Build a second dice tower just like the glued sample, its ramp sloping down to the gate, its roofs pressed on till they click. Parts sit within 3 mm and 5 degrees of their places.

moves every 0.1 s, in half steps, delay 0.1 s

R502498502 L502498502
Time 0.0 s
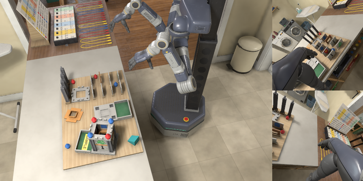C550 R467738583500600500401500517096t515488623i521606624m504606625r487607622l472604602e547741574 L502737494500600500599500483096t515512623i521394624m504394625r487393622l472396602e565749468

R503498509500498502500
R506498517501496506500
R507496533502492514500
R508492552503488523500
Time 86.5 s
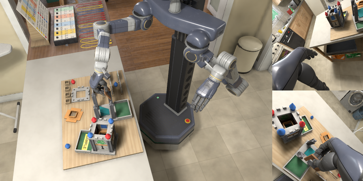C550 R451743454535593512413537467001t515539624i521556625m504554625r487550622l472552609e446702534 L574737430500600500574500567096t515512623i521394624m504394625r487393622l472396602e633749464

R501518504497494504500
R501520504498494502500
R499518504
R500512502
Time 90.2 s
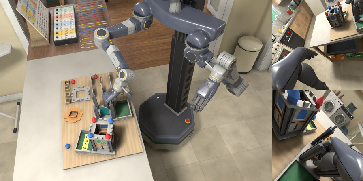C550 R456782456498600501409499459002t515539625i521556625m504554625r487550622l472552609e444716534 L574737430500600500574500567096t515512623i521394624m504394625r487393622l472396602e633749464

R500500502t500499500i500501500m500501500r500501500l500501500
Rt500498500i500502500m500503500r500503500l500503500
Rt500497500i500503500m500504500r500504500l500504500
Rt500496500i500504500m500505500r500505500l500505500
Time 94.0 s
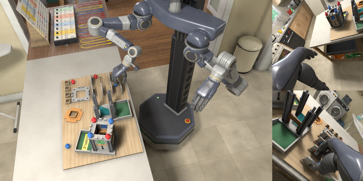C550 R467781503500600500406500465020t515529625i521564625m504564625r487565622l472567609e433712559 L574737430500600500574500567096t515512623i521394624m504394625r487393622l472396602e633749464

R500526502
R500530502
R500524502
R500514502500502502500
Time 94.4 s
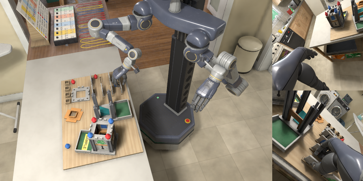C550 R467786503500600500406500465020t515529625i521564625m504564625r487565622l472567609e433716559 L574737430500600500574500567096t515512623i521394624m504394625r487393622l472396602e633749464

R502508502
R502502502500500500500
hold
Rt500505500i500496500m500496500r500495500l500495500
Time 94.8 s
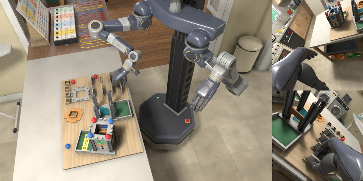C550 R467788503500600500406500466020t515529625i521564625m504564625r487565622l472567609e433717558 L574737430500600500574500567096t515512623i521394624m504394625r487393622l472396602e633749464

Rt500506500i500495500m500495500
Rt500506500i500495500m500495500r500494500l500494500
Rt500505500i500495500m500495500r500494500l500494500
Rt500505500i500495500m500495500r500494500l500494500
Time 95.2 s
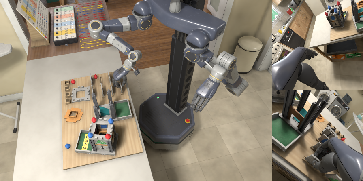C550 R467788503500600500406500466009t515535625i521559625m504559625r487559622l472561609e433717558 L574737430500600500574500567096t515512623i521394624m504394625r487393622l472396602e633749464

Rt500505500i500495500m500495500r500494500l501494500
Rt500500499i500499500m500495500r500495500l501495500
Rt500504498i500497499m500499499r500496500l500496500
Rt501510497i499495498
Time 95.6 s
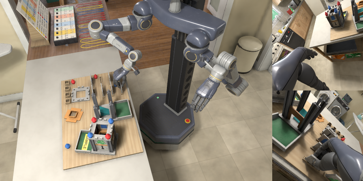C550 R467787503500600500406500466004t515536625i521556626m504554626r487552622l473553610e433717558 L574737430500600500574500567096t515512623i521394624m504394625r487393622l472396602e633749464

Rt501515495i499494497m500499498
Rt501515495i499493497r501497499
Rm500497499
Rr501497498
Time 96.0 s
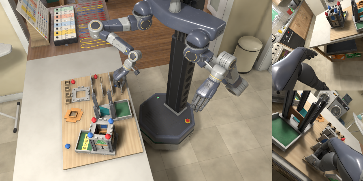C550 R467788503500600500406500466001t515539624i521556625m504554625r488551622l472552610e433717558 L574737430500600500574500567096t515512623i521394624m504394625r487393622l472396602e633749464

hold
Rt501513496r500497498
R500496502
R500486502
R499470504
R500444502e499466508
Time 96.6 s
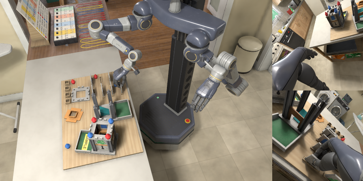C550 R467784503500600500406500466001t515539624i521557625m503554625r487551622l472552610e433715559 L574737430500600500574500567096t515512623i521394624m504394625r487393622l472396602e633749464

R498422498e499452510
R493406493502500498500e500450516
R486400486503500496500e505432519
R480402475501500494500e509424522
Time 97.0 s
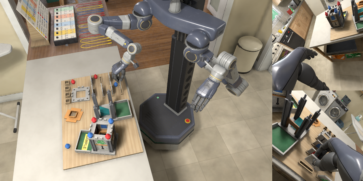C550 R466765501501600501406501466001t516539624i521557625m503554625r487551621l472552610e433703562 L574737430500600500574500567096t515512623i521394624m504394625r487393622l472396602e633749464

R473406464501500492500e509442518
R465416452503500490500e507466507
R456428441504500488500t500512495i500491497m501498499r501498499e507482491
R448442431504500486500e507492479
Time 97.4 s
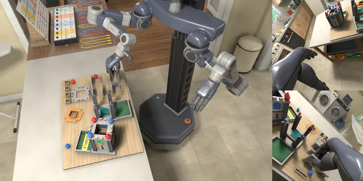C550 R460748492507600503406508466001t516539624i521557625m504554625r487551621l472552610e435694563 L574737430500600500574500567096t515512623i521394624m504394625r487393622l472396602e633749464

R442454427504500484500e509498467
R441466422504500484500e511504455
R440474418502500484500e515508444
R438484418502500484500e520510434
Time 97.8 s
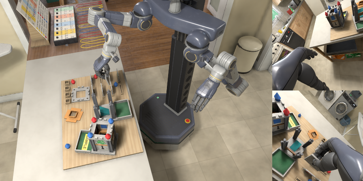C550 R446738472521597507408522466001t515539624i521556625m504554625r488551621l472552610e438694553 L574737430500600500574500567096t515512623i521394624m504394625r487393622l472396602e633749464

R438490418504500486500e529512426
R443496425504500488500
R449504434502500488500
R459516447501500490500
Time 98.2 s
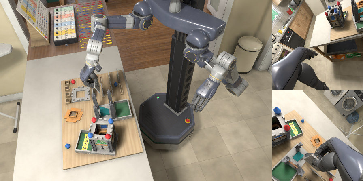C550 R435737457531594511411533467001t515539624i521556625m504554625r488551621l472552610e446697536 L574737430500600500574500567096t515512623i521394624m504394625r487393622l472396602e633749464

R469526463501502494500
R481528481500502498500
R491522495
R498512502
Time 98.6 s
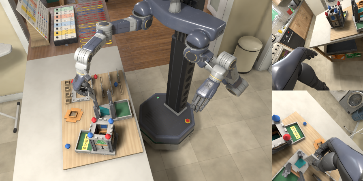C550 R429742449536593511413538468001t515539624i521556625m504554625r488551621l472552610e451700528 L574737430500600500574500567096t515512623i521394624m504394625r487393622l472396602e633749464

hold
Rr500499499
hold
hold
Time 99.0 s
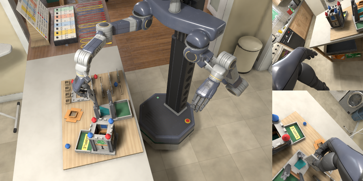C550 R429743449535593511413537468001t515539624i521556625m504554625r488551621l472552610e451701529 L574737430500600500574500567096t515512623i521394624m504394625r487393622l472396602e633749464

R502504502498498500500
R501510504498496500500
R499516504496494499500
R499520504496494499500
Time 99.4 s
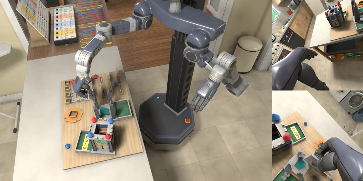C550 R429745449535593511414536465001t515539624i521556625m504554625r488551621l472552610e449702530 L574737430500600500574500567096t515512623i521394624m504394625r487393622l472396602e633749464

R501520504496496499500
R502514502498498500500
R499508504500502500500
R497506504500506500500
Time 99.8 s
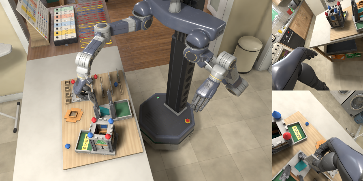C550 R429748449535593510414536463001t515539624i521556625m504554625r488551621l472552610e447704531 L574737430500600500574500567096t515512623i521394624m504394625r487393622l472396602e633749464

R496504501
R496504499
R500504498498498502500
R504502501497494508500
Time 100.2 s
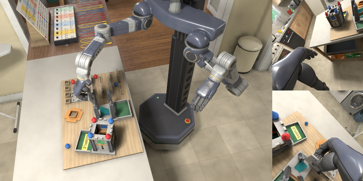C550 R429750449535593509414536465001t515539624i521556625m504554625r488551621l472552610e448705531 L574737430500600500574500567096t515512623i521394624m504394625r487393622l472396602e633749464

R509498505494494515500
R517496511490496523500
R520496515490500527500
R522496513490502529500
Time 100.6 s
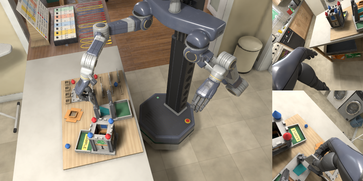C550 R431750450519598504410520460001t515539624i521556625m504554625r488551621l472552610e443704537 L574737430500600500574500567096t515512623i521394624m504394625r487393622l472396602e633749464

R521498509490500529500e491486517
R521502509492500527500e499480508
R513500506495500518500e502488502
hold
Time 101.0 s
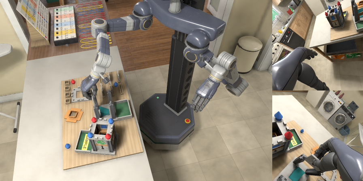C550 R434750451501600498408501460001t515539624i521556625m504554625r488551621l472552610e442701540 L574737430500600500574500567096t515512623i521394624m504394625r487393622l472396602e633750464

R499498504
R501500504500500500500
hold
hold
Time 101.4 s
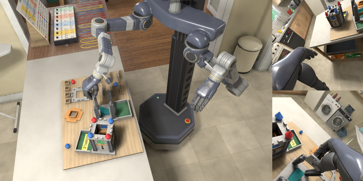C550 R434750451500600498408499460001t515539624i521556625m504554625r488551621l472552610e442701540 L574737430500600500574500567096t515512623i521394624m504394625r487393622l472396602e633749464

R500508502
R500520502
R499536504
R499550504500502502500
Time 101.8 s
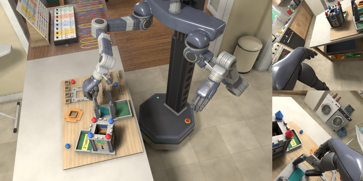C550 R435753451500600498408499460001t515539624i521556625m504554625r488551621l472552610e442704540 L574737430500600500574500567096t515512623i521394624m504394625r487393622l472396602e633749464

R499560504t499512496r500499500
R500562502500502502500e499530496
R499562504e501526492
R501562504498502500500e501528494
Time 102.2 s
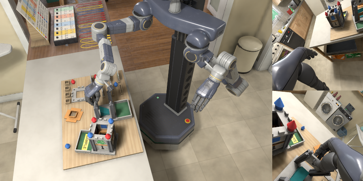C550 R434767451499600498408498461001t515539624i521556625m504554625r487552622l472552610e441710539 L574737430500600500574500567096t515512623i521394624m504394625r487393622l472396602e633749464

R501556504e501532494
R500548502500502500500e503526494
R500536502
R501524504
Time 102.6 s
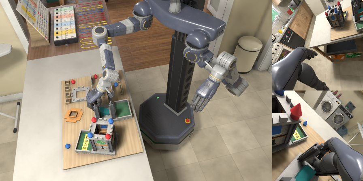C550 R434780451499600498407498462001t515539624i521556625m504554625r487552622l472552610e442716538 L574737430500600500574500567096t515512623i521394624m504394625r487393622l472396602e633749464

R501516504
R500512502t500510497i500493498m500499500
R500508502t500504499i500497499r500499500
Rt500499500i500501500m500501500r500501500
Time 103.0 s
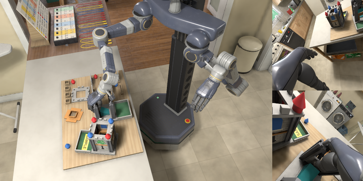C550 R434783451499600498407498462002t515538624i522556626m504555625r487552622l472552610e442717538 L574737430500600500574500567096t515512623i521394624m504394625r487393622l472396602e633749464

Rt500498500i500502500m500502500r500502500l500502500
Rt500497500i500503500m500503500r500504500l500504500
Rt500496500i500504500m500504500r500505500l500505500
Rm500504500r500505500l500505500
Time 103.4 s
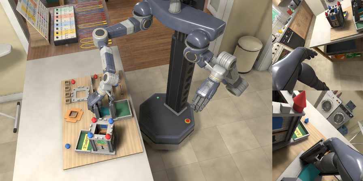C550 R434783451499600498407498462007t515535624i522559626m504557625r487555622l472555609e442718538 L574737430500600500574500567096t515512623i521394624m504394625r487393622l472396602e633749464

Rm500503500r500506500l499508500
Rr500505500l500507500
hold
Rl501502500
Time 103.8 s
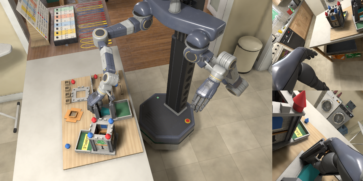C550 R434783451499600498407498462013t515533624i522561626m504561625r487562622l472563609e442718538 L574737430500600500574500567096t515512623i521394624m504394625r487393622l472396602e633749464

hold
hold
R500486502t500496500i500503500m500503500r500503500l500503500
R500468502
R501442504m500503500r500502500e497470506
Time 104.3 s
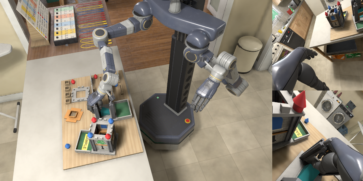C550 R434781451499600498407498462016t515531624i522563626m504562625r487564622l472566609e442716538 L574737430500600500574500567096t515512623i521394624m504394625r487393622l472396602e633749464

R501420504e499454504
R499406504e502452502
R499402510e501454508
R494414525e492460525
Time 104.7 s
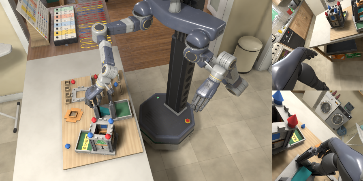C550 R434760451499600498407498463020t515529624i522564626m504564625r487565622l472567609e441706540 L574737430500600500574500567096t515512623i521394624m504394625r487393622l472396602e633749464

R487436547e484468540
R479468572500502500500e475478561
R474498591502502498500e470490578
R471522597502502498500e471504583
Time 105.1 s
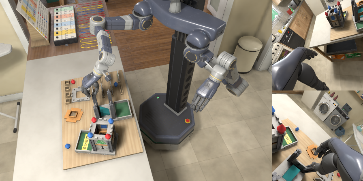C550 R430753466499600499407499463020t515529624i522564626m504564625r487565622l472567609e436701553 L574737430500600500574500567096t515512623i521394624m504394625r487393622l472396602e633749464

R472536595e475514585
R474550589502502498500e480522582
R478558582e487524571
R482564568e491532561
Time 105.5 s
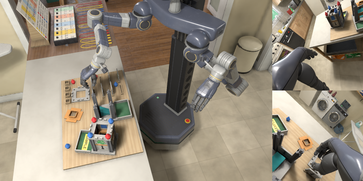C550 R425761483500600499407499464020t515529624i522564626m504564625r487565622l472567609e431705572 L574737430500600500574500567096t515512623i521394624m504394625r487393622l472396602e633750464

R486570554e495532546
R493564533
R497552518
R499536508
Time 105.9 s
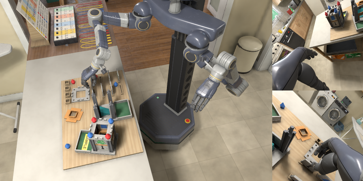C550 R422776492500600500407500464020t515529624i522564626m504564625r487565622l472567609e431711579 L574737430500600500574500567096t515512623i521394624m504394625r487393622l472396602e633749463

R499522504
R500508502500502500500
hold
hold
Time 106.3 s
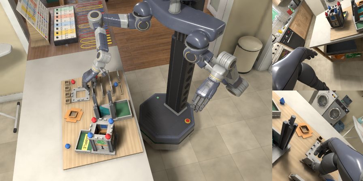C550 R422780493500600500406500465020t515529624i522564626m504564625r487565622l472567609e431713579 L574737430500600500574500567096t515512623i521394624m504394625r487393622l472396602e633749463

R500508502
R500518502
R500526502
R500530502e499510492
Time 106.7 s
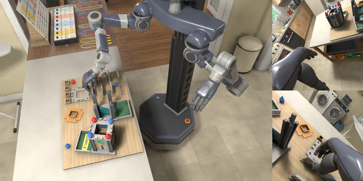C550 R422783493500600500406500465020t515529624i522564626m504564625r487565622l472567609e430716578 L574737430500600500574500567096t515512623i521394624m504394625r487393622l472396602e633749463

R502524502e501508494
R502514502
hold
R500502502
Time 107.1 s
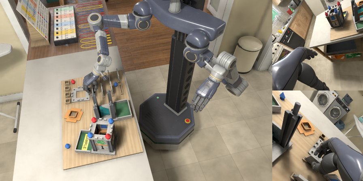C550 R422787493500600500406500465020t515529624i522564626m504564625r487565622l472567609e430717578 L574737430500600500574500567096t515512623i521394624m504394625r487393622l472396602e633750464

hold
Rt500506500i499494500m500495500r500494500l500494500
hold
Rt500505500i500493500m500495500r500494500l500494500
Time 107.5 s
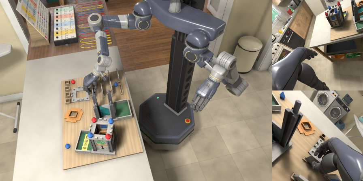C550 R422788493500600500406500465012t515533625i521560626m504561625r487561622l472562610e430717578 L574737430500600500574500567096t515512623i521394624m504394625r487393622l472396602e633749464

Rt500505500i500493500m500495500r500494499l500494500
Rt500504500i500493500m500495500r500494500l500494500
Rt500505500i500494499m500495500r500494500l500494500
Rt500500499i500498499m500495500
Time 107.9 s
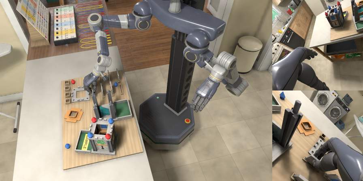C550 R422787493500600500406500465004t515536625i521555627m504555625r487554622l472555610e430717578 L574737430500600500574500567096t515512623i521394624m504394625r487393622l472396602e633749464

Rt500505498i500494498m500500499r500494500l501494500
Rt501510497i499492498m500500499
Rt501515495i499490497m500499499
Rt501516495i499490496m500498499r501496498
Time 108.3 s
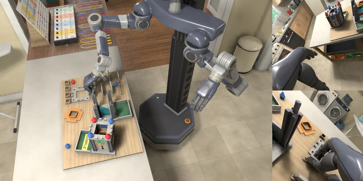C550 R422787493500600500406500465002t515537625i521554627m504553625r487550623l473549610e430717578 L574737430500600500574500567096t515512623i521394624m504394625r487393622l472396602e633749464

hold
Rt501515495
hold
hold
R502486502
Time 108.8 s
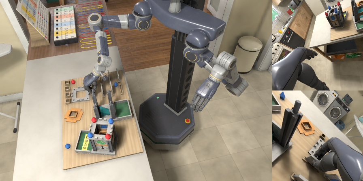C550 R422788493500600500406500465001t516537625i521554626m504553624r487549622l473549610e430717578 L574737430500600500574500567096t515512623i521394624m504394625r487393622l472396602e633749464

R502468500500498500500
R507450495500490502500
R512436486499482504500e502460500
R517432478499474506500
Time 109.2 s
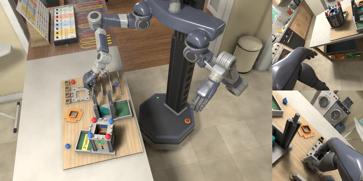C550 R423778491498600500409498459001t516537625i521554626m504553624r487549622l473549610e431712578 L574737430500600500574500567096t515512623i521394624m504394625r487393622l472396602e633750464

R525434471497466508500
R525436469497464508500
R523440471497464508500e504468501
R525442471495464507500
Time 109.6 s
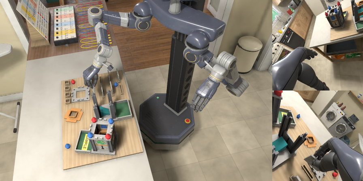C550 R428764484493600497423492436001t516537625i521554626m504553624r487549622l473549610e431705579 L574737430500600500574500567096t515512623i521394624m504394625r487393622l472396602e633749463

R525444471495464507500
R523446471495464507500
R523446471493464507500
R523448471493464507500e504484503
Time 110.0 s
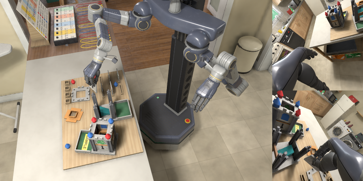C550 R433752477489599490445486418001t516537625i521554626m504553624r487549622l473549610e432701580 L574737430500600500574500567096t515512623i521394624m504394625r487393622l472396602e633750464

R523448471493464505500
R523448471491462505500
R523450471491462505500
R522452473491464505500
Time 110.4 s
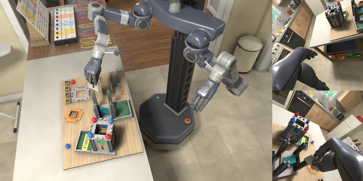C550 R439739469489597481474478406001t516537625i521554626m504553624r487549622l473549610e432700580 L574737430500600500574500567096t515512623i521394624m504394625r487393622l472396602e633749464

R522454473491464503500
R523458471491464503500e496514483
R523464471491464503500e497516479
R521470471491464503500
